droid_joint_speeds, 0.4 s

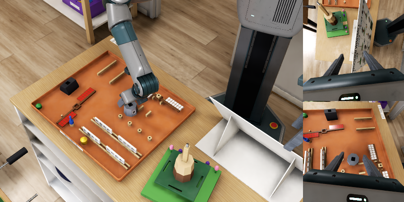R joints 94 46 -122 96 -93 93 -4, 528 -438 879, -31 -43 -85, -81 58 0, 77. L joints 96 36 -80 87 -77 95 137, 660 168 1131, -2 -22 -98, -99 12 0, 80. Torso joints 743. Base. Camera 1408 9 2042, -60 -24 -77, -38 93 1

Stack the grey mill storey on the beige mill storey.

[0.00, -0.01, 0.00, 0.00, 0.00, 0.00, 0.01, 0.40, 0.00, 0.00, 0.00, 0.00, 0.00, 0.00, 0.00, 0.37, 0.000, 0.000, 0.000, 0.000]
